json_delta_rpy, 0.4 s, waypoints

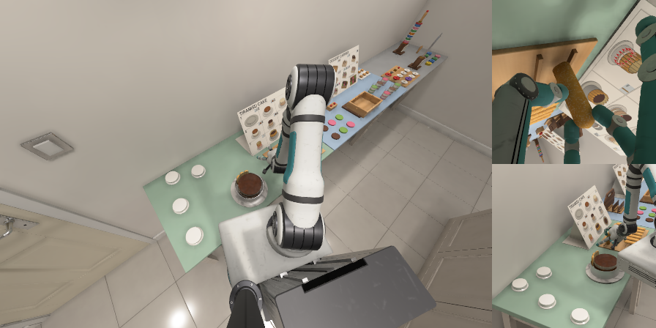R 520 -182 82, 71 -29 -65, 60 -24 76, 37, tips 0 -24 145, 94 -30 143, 19 21 146, -18 20 146, -94 -31 143. Base. Camera 9 164 888, 51 -17 -84, -31 -95 0

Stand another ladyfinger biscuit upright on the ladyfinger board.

{"arm": {"position": {"x": -0.1, "y": -0.1, "z": -1.6}, "rotation": {"roll": 0.0, "pitch": 0.1, "yaw": 0.1}, "grip": 0.25, "thumb": {"thumb_x": 0.0, "thumb_y": -4.1, "thumb_z": 2.0}, "index": {"index_x": 18.0, "index_y": -6.0, "index_z": -13.0}, "middle": {"middle_x": -3.9, "middle_y": 2.0, "middle_z": 1.4}, "ring": {"ring_x": 2.5, "ring_y": 3.0, "ring_z": 1.0}, "little": {"little_x": -17.9, "little_y": -5.9, "little_z": -13.5}}, "base": {"forward": 0.0, "left": 0.1, "turn_left": 0.0}}
